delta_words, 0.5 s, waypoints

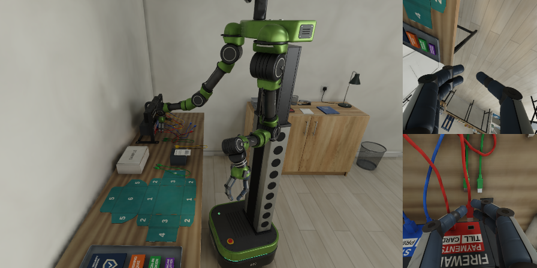R -344 841 1670, -11 99 -5, 5 -4 -100, 7, tips 0 -13 145, 12 10 147, -12 12 147. L 145 715 750, -24 88 -41, 93 33 16, 22, tips 0 20 146, 12 -19 147, -12 -19 147. Base. Camera 1706, 0 46 89, 100 1 0

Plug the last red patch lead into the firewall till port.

R left 9 away 1 tipnear 2 close 7t500509497i500493497m500491496 L right 0 close 1t500500500i500500500m500500500 B500500500
